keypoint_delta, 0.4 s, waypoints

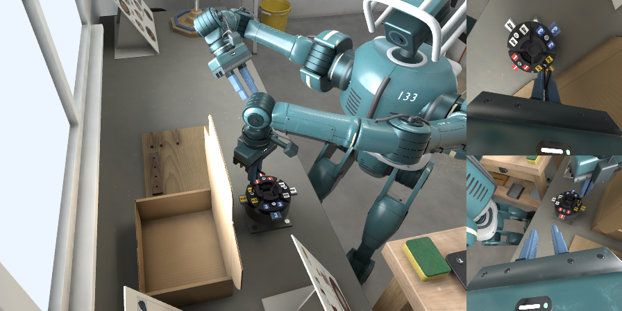R 52 601 832, 53 70 -48, -68 0 -74, 28. L 64 706 624, 0 100 0, -66 0 -75, 5. Base. Camera 878, 1 71 70, 100 -2 0

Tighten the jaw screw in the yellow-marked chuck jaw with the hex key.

R500500500 L500509500503500503497500496
